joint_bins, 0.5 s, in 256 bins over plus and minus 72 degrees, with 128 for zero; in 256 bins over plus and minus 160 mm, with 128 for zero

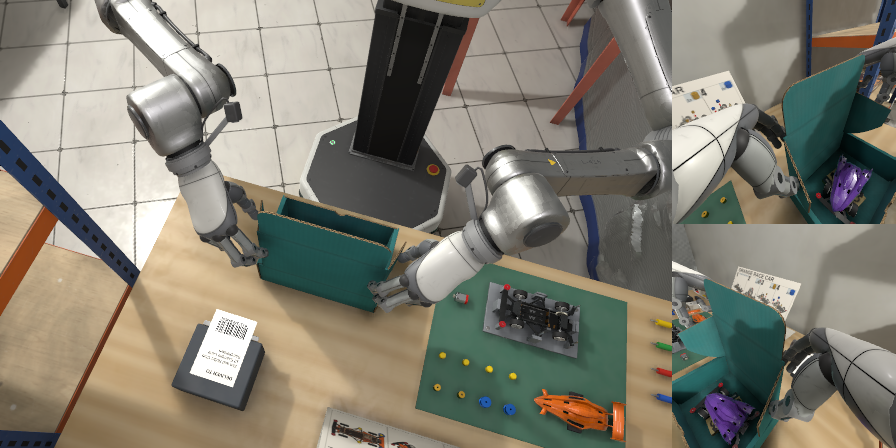R joints 49 60 -48 111 72 -49 45, 663 -161 1040, -14 44 -89, 93 36 3, 54, tips 13 15 134, 26 85 136, 7 85 135, -11 43 72. L joints 53 49 -52 111 60 -53 56, 664 65 1040, -14 -44 -89, -93 37 -4, 54, tips 13 -15 134, 25 -86 135, 7 -85 135, -11 -44 71. Torso joints 790. Base. Camera 940 4 1747, -42 -6 -90, -27 96 7

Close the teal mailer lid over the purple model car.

99 125 134 151 64 142 146 131 128 128 127 128 128 128 128 128 128 128 128 128 103 124 129 149 68 135 138 132 128 127 128 128 128 128 128 128 128 128 128 128 128 128 128 128
